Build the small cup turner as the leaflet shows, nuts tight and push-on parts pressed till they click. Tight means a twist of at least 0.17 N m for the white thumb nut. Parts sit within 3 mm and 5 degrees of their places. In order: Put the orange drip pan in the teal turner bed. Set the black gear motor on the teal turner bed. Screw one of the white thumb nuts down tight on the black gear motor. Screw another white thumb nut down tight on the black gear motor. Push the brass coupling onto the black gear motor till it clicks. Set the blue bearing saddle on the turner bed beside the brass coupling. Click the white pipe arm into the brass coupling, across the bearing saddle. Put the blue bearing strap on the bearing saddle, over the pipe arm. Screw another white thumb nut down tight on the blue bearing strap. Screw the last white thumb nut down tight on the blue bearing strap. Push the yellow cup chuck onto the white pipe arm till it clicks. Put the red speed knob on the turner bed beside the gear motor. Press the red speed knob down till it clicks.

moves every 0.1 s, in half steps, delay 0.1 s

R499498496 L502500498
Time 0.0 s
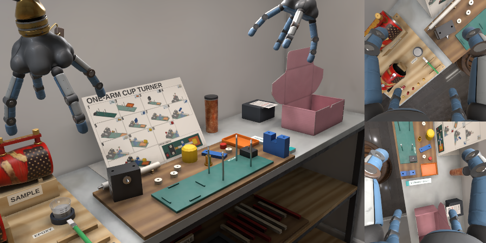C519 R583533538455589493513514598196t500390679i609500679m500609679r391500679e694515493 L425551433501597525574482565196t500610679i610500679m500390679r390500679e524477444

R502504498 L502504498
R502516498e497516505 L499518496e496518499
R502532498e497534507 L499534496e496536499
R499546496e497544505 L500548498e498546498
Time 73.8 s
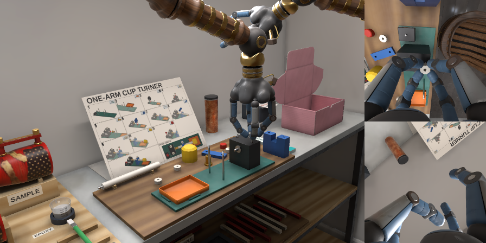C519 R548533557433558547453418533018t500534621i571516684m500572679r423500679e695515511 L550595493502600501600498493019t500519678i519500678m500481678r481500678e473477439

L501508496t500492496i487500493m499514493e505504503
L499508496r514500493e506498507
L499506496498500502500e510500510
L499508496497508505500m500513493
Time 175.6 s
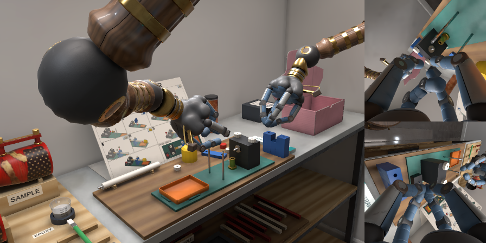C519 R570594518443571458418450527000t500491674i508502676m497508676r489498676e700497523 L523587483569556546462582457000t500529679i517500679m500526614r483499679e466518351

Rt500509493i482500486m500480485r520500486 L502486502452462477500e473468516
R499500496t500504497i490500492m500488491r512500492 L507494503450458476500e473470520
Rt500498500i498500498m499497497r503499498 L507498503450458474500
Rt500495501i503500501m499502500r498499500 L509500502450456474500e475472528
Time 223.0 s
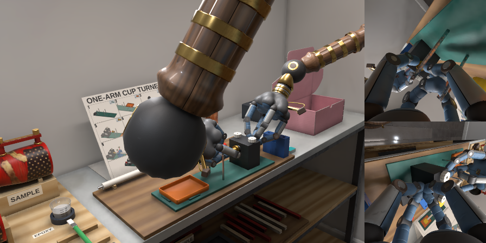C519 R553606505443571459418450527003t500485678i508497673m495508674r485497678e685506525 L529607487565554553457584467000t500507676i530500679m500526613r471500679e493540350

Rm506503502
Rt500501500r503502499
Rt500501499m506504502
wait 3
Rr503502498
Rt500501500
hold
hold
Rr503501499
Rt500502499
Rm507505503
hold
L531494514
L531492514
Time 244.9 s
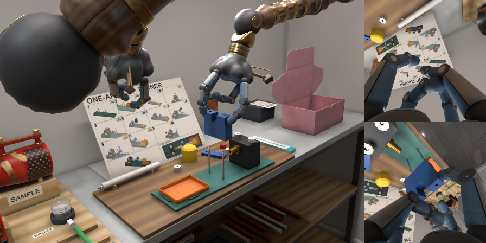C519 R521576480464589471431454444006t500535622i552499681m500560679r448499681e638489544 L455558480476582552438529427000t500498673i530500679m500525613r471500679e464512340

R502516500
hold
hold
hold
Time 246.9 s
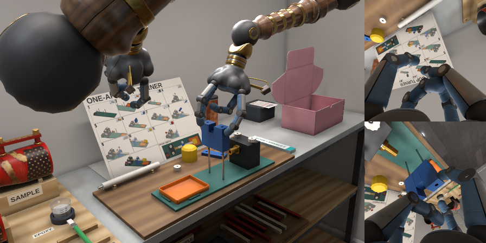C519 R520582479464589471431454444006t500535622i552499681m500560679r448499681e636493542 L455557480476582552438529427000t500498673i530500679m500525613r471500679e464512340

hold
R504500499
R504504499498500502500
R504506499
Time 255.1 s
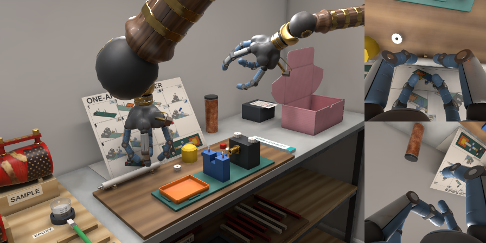C519 R548557557433557547427459445006t500535622i562500679m500560679r437500679e698500522 L466612495500600500502500400055t500537679i537500679m500463679r463500679e475523393

R499498496
R497498495 L497500496
hold
hold
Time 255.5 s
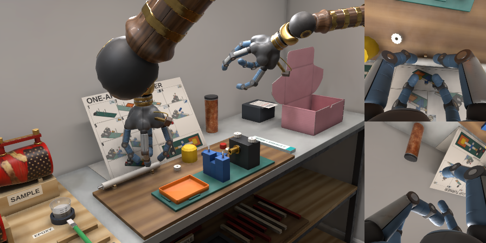C519 R547557556433557547427459445006t500535622i562500679m500560679r437500679e698500522 L465613495500600500502500400055t500537679i537500679m500463679r463500679e475523393

hold
hold
hold
hold
hold
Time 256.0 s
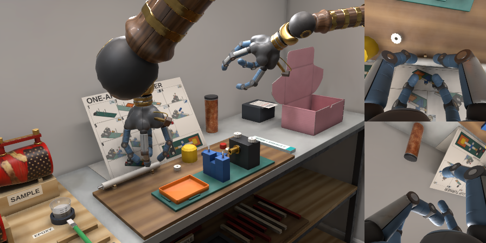C519 R547557556433557547427459446006t500535622i562500679m500560679r437500679e697500522 L465613495500600500502500400055t500537679i537500679m500463679r463500679e475523393

hold
hold
hold
hold
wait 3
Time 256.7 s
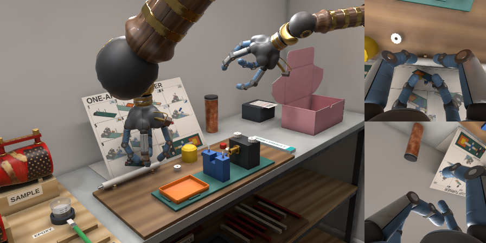C519 R547557556433557547427459446006t500535622i562500679m500560679r437500679e697500522 L465613495500600500502500400055t500537679i537500679m500463679r463500679e475523393

L502508498
L502520498502500500500
L502530498
L500534498
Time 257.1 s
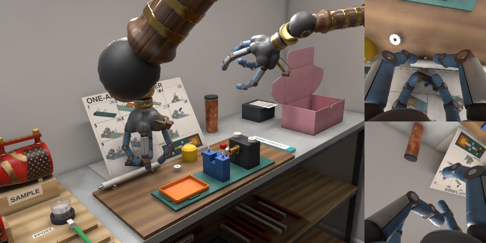C519 R547557556433557547427459446006t500535622i562500679m500560679r437500679e697500522 L466617495500600500502500400055t500537679i537500679m500463679r463500679e476524393

L499526496
L500514498
L500506498
hold
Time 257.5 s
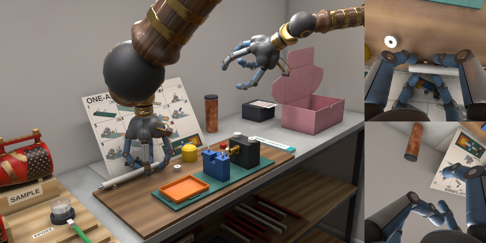C519 R547557556433557547427459446006t500535622i562500679m500560679r437500679e697500522 L466621495500600500502500400055t500537679i537500679m500463679r463500679e478525394

Lm500499501
hold
Lt500498500i497500500m500503500r503500500
Lt500492500i492500500m500509500r509500500
Lt500488500i488500500m500513499r512500500
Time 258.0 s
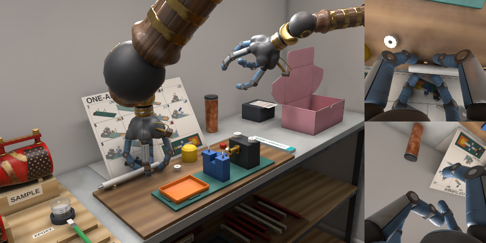C519 R547557556433557547427459446006t500535622i562500679m500560679r437500679e697500522 L465621495500600500502500400052t500536679i536500679m500464679r464500679e478525394

Lt500494500i495500499m500505499r505500499
Lt500491496i485500493m500515493r515500493
Lt500481488i468500480m500531481r532501480
Lt500470479i455500466m500543467r546501466
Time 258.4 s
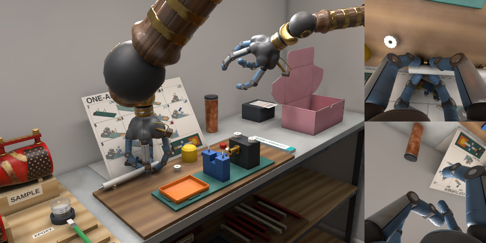C519 R547557556433557547427459446006t500535622i562500679m500560679r437500679e697500522 L465621496500600500502500400025t500523676i524503676m498479675r476497676e478525394

Lt500469476i454497461m503543463r545503462
Lt500471478i462490469m507539466r537511469
Lt500472479i463489469m508539467r538512469
Li463488469r538514469
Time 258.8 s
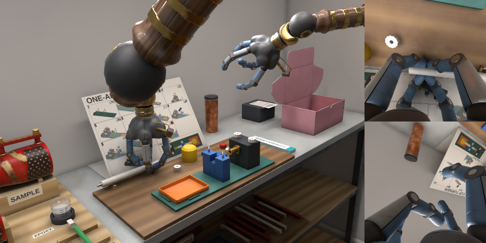C519 R547557556433557547427459446006t500535622i562500679m500560679r437500679e698500522 L466621496500600501502501400018t500520674i517508673m495482673r482492673e478525394

Li462487468m509540466
Li462486468r537516469
Rt500487523i497500500m500497500r503500500 L497496495
Rt500443556i491500500m500492500r509500500 L497490495i462484468m510540466r537517469
R499500496498502500500t500443551i487500500m500488500r512500500 L499478494r537518469
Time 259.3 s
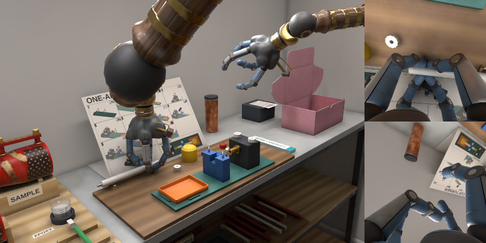C519 R547557556433557547427459446021t500516651i559500679m500557679r440500679e697500522 L466621496500600501502501400018t500520674i517507673m495482673r482492673e478525394

R502504489491504504500i487500499m500488500r512500499 L500458490500498500500i462483468m511540466r537519469
R505510483482506510500i487500500m500488500r513500500 L505444487500492500500t499472479i463482469r536520470e485490487
R507520476466510515500i488500500m500488500r512500500 L512446481500478500500t499472479i463481469r536521470
R510530467451516520500i488500500m500488500r512500500 L516452478500462500500t499472479i463480469m512539466r536522470
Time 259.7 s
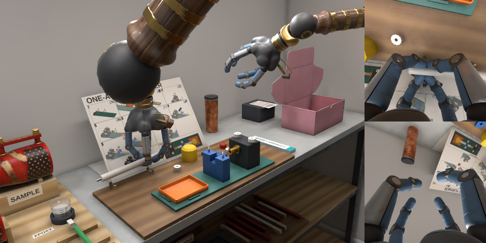C519 R548560553432559542427447456047t500475679i543500679m500542679r456500679e699503519 L467611493500600501510501401018t500520674i517507672m495483673r483492673e476525389

R511536463441520522500i487500500m500488500r512500500 L517466476498446500500t499472479i463479468r536523469
R512538461437520521500i487500500m500488500r512500500 L517476476498434500500
R512538461436520517500i489500500m500493500r512500500 L517480476500428498500t499472479i463478468m513539466r536525469e530526486
R512538461436522515500m500494500r506500500 L517480474500428498500t499472479i463477468m514539466r536526469e530526486
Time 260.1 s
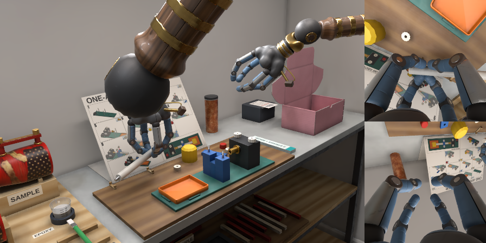C519 R550567546427563527433426492035t500475679i530500680m500530679r468500679e703507513 L470605489500600501548501413018t500520674i517507672m494483673r483492673e480530385

R513540463435524511500t500501499i498500499m500498499r502500499 L519480472498430500500t499471478i463477467e536530486
R512540461434522508500t500500499i498500500m500497500r503500500 L523480471498430500500t499471478i463476467m515539465e542534487
R510538461436522505500t500499500i499500500m500498500 L520480469500430500500t499471478i463475467r536527469e544532487
R510540461435522503500t500500501r502500500 L520482469500430500500t499471478e547532488
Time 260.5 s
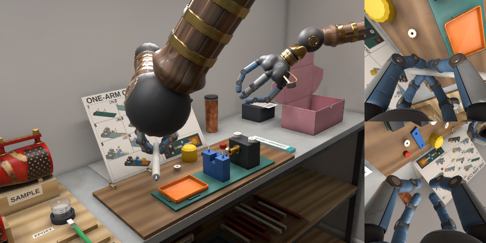C519 R553577536425566506444431546031t500475678i525500679m500525679r474500679e705507511 L475600483500600501590500456018t500520674i517507672m495483673r483492673e491539379

R510540461434522499500 L522484469498430500500t499472478m516540465e549530490
R510538461434524495500 L522484469498430500500t498472478e552528493
R512540459435524493500 L522484467498428500500t498472478m516540464e554528493
R512540459437522491500 L522484467500428500500t498472478e556528495
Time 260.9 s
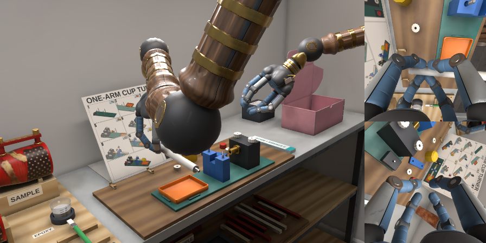C519 R555586527425565487455465582030t500476679i525500679m500525679r475500679e704507512 L480597476500600500600500509018t500520673i517507672m495483673r483492673e504546376

R510538459436522487500 L524486466500430500500t498472478m517540464e556524496
R510538459436522485500 L522486467498430500500t498472478i462475466
R508540460437522480500 L520488469498430500500t498472478
R508540462438520478500e470522504 L521490471500430500500t498472478m518540464
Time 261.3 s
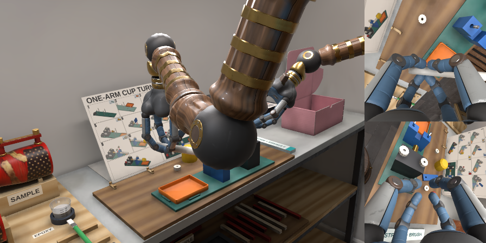C519 R557595519429563469470513594030t500476679i525500679m500525679r475500679e700513510 L484594470500600500581500559018t500520673i517507672m495483673r483492673e518551374

R509538463442518477500e467518509 L521492471500430500500t498472478
R509536465448518476500 L519494472498430500500t498472478
R506526472459512480500 L519494472498430500500t498472478m518540463
R504516481475508487500 L517498474500432500500t498472478
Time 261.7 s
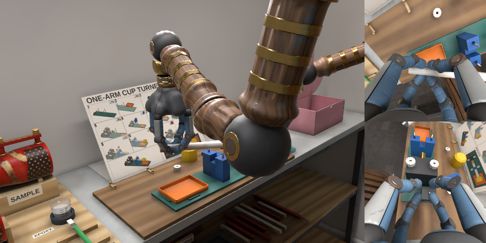C519 R559603511433558453487553584030t500476679i525500679m500525679r475500679e694516511 L488592464500600500539500592018t500520673i517507672m496483673r483492672e531555374

R502506491489504494500 L517506474500438500500t498472478m519540463
L517514474498446500500t498472478
L516528478498464500500t498472478r535527470
L511538483500482500500t498472478m519540463
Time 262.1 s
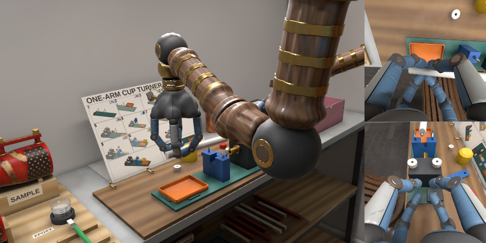C519 R560604510434557451490558581030t500476679i525500679m500525679r475500679e693517511 L492596459500600500500500600018t500520673i517507672m496483673r483492672e543556373

L506534489t498472478
L501522496500498500500t497472478
L500510498t497472478m520540462
Lt497472478
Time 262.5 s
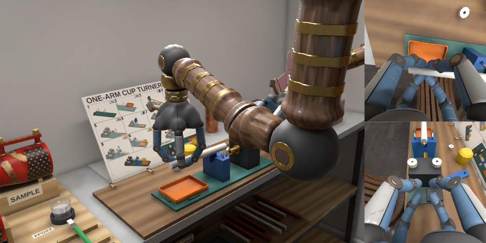C519 R559604510434557451490557581030t500476679i525500679m500525679r475500679e693517511 L493601458500600500497500600018t500520673i517507672m496483673r483492672e547557373

R501498496 Lt497472478
Lt497471478
Lt497471478m520540463
Lt497471478
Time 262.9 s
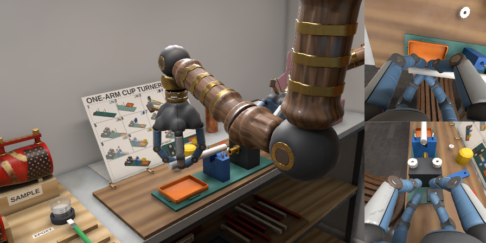C519 R560604510434557451490557581030t500476679i525500679m500525679r475500679e693517511 L493601458500600500497500600018t500520673i517508672m497483673r483492672e547557373

R497502496t500506500i494500500m500495500r505500500 L502502498t497471478
R495506495500500498500 L504504497502498500500t497471478
R494512493t500506500i494500500m500494500r505500500 L507504496502494498500t497471478
R492516491t500506500i494500500m500494500r506500500 L507504496502494498500t497471478
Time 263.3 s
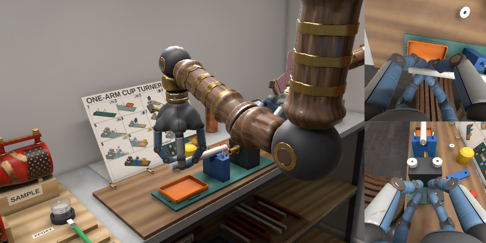C519 R559605510435558451490558581019t500482679i520500679m500520679r479500679e692518511 L494602458500600500495500600017t500520673i517508672m497483673r483492672e548557373

R490518490t500506500i494500500m500494500r505500500 L505510497502496500500t497471478
R490518490t500506499i493500499m500494499r506500499 L504518497t497471478
R490514490t500506499i493500499m500494499r506500499 L502522498t497471478
R487506486t500506500i494500500m500494500r505500500 L500520498t497471477i461474465
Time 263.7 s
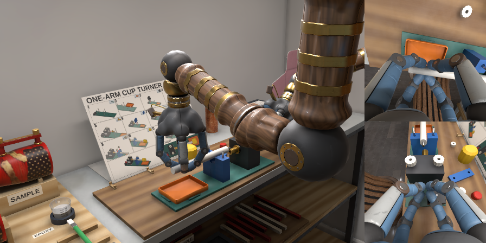C519 R557610508435558451490558581005t500489679i513500680m500513679r486500679e689520510 L494606459500600501493499600017t500520673i517508673m497483673r484491672e551557373

R487500486t500505500i494500499m500495500r505500500 L499516496t497471478
R490498490t500505499i493499498m500493499r506500499 L499512496t497471478
R494498493r508499499 Lt497471477
Rt500512494i483499491m500484491r515499492 Lt497471477
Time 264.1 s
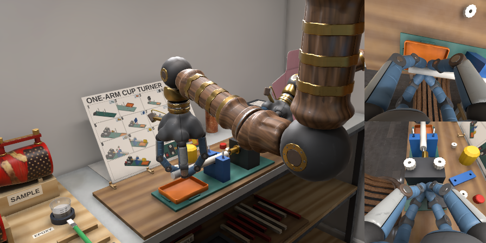C519 R555610507435558451491558581002t500491681i512501681m500512681r487501681e688521510 L494609459500600501493499600017t500520673i517508673m497483673r484491672e551557373

Rt500525483i464499474m500465474r534499475 Lt497471478i462474466
Rt500531478i456499465m500457465r542499465 Lt497471478
Rt500537469i448499451m500449452r550499452 Lt497471477i461474465
Rt500540465i445499444m500446445r553499446 L503500495500496498500t497471477
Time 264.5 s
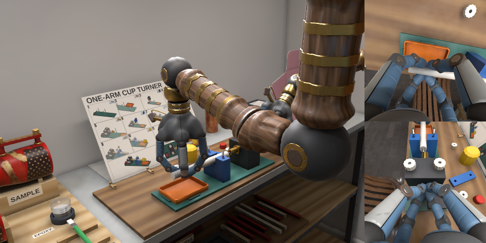C519 R555610506435558451490558581000t500493679i510501680m499510680r490501680e688521510 L494608459500600501493499600017t500520673i517508673m498483673r484491672e552557373

Ri444499442m501446443r553499444 L507500493500490498500t497471477
Rt500540465 L507500493500490500500t497471477
Ri445498443m501446444r553499445 Lt497471477
Lt497471477
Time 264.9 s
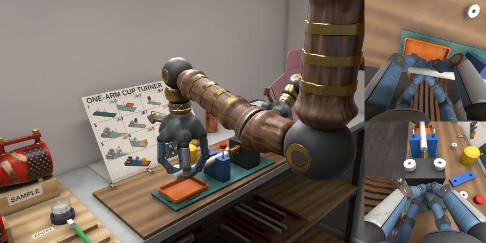C519 R555610506435558451490558581000t500494679i509502680m499509680r490501679e688521510 L495609458501600500487500599017t500520673i517508673m498483673r484491672e553557373

Lt497471477r534528471
Lt497471477
Rt500538468i447499447m500448448r551499449 L498498498t497471477
Rt500533473i452499456m499454457r545500458 L495498503500504500500t497471477
Rt500527479i459500466m499460466r539500467 L495498505t497471477
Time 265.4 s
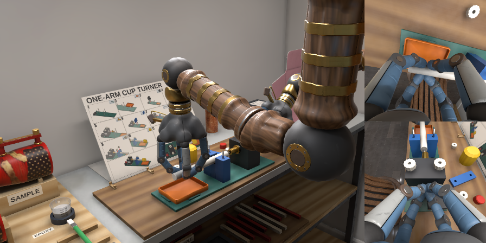C519 R555610506435558451490558581000t500494679i509502680m499509680r490501680e688521510 L495609458501600500488500599017t500520673i517508673m498483673r484491672e552557373

Rt500522484i466500474m499467474r531501475 Lt497471477
Rt500516489i474500482m498475482r524500483 Lt497471477i462473466
Rt500510493i483501489m498484489r515500490 Lt497471477i461473465
Rt500503497i493501495m498493495r506499496 Lt497471477
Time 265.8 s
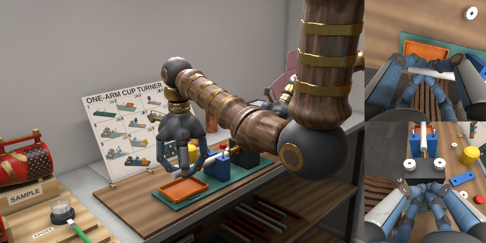C519 R555610506435558451490558581000t500492679i510502680m499510680r488501679e688521510 L495609459501600500489500599017t500520673i518509673m499483672r484491672e551557373

Rt500502498i496502497m497496497r503499497 L501500496502498500500t497471477
Rm498495497 L501500496502494500500t497471477
Rt500518488i473501482m499474482r526499482 L503498495500492500500t497471477
Rt500532476i455500461m500455461r545499462 L503498495500490500500t497471477m517540463
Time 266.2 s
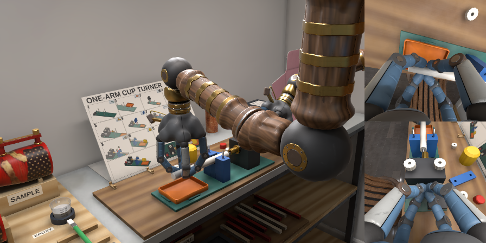C519 R555610506435558451490558581000t500491678i511503680m498511679r487500679e688521510 L495609459501600501486499599017t500520673i518509673m499483673r485490671e552557373

Rt500539467i446499445m500447446r553500447 L503500495500492500500t497471477
Lt497471477r532529473
Rm501448447r553500448 Lt497471477
Rt500537468i447497446m502448447 Lt497471477
Lt497470477
Rt500538468m502447447 L501498496t497470476
Rt500536470i449498449m502450451r551500451 L503498493t497470476i460472464
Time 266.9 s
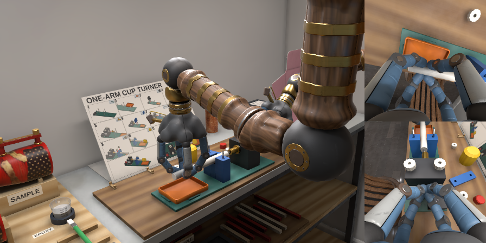C519 R554610506435558451490558581000t500494677i509503679m497509678r489500678e688521510 L495609458501600500482500598017t500520673i518510673m499483673r485490671e553557373

Rt500531476i454498459m503455460r545501461 L505498493t497470476e515498505
Rt500526480i461499467m503462468r539501469 L507500493t497470476e517498505
Rt500520485i468498476m504469476r531501477 L505500493t497470476e508500500
Rt500515489i476498483m503477483r523502484 Lt497470476e500500498
